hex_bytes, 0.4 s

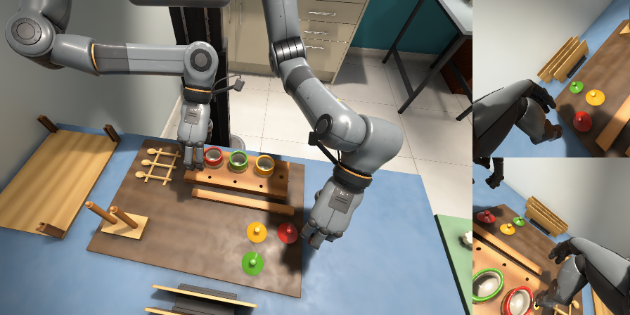R -88 478 334, -2 100 0, -24 0 -97, 72, tips 17 2 124, 28 91 124, 6 91 125, -13 40 66. L 170 494 151, 0 100 0, 45 0 89, 34, tips 17 -21 123, 26 -71 124, 6 -71 124, -13 -40 67. Base. Camera 631, 0 83 55, 100 0 0

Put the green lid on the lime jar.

444A236A48138339233EF800800800800800800800800800800800800A414FB8F880280C790A178007E58048057E48068007E08067FF7F3801800800800
